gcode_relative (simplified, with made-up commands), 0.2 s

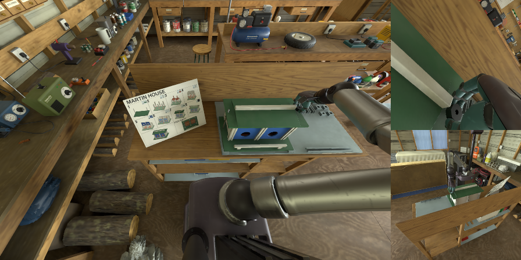R 503 -405 211, 2 -22 -97, 100 1 2, 21, tips 14 29 124, 23 64 125, 6 66 125, -10 43 56, -22 42 51. Base. Head 0 56. Camera 12 152 728, 56 0 -83, 0 -100 0

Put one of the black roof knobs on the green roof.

G91 G1 X0.0 Y0.0 Z0.0 A0.0 B0.0 C0.0 S7.4
M100 (thumb) -2.4 -15.1 4.6
M100 (index) 1.4 7.9 1.8
M100 (middle) 0.3 8.5 2.5
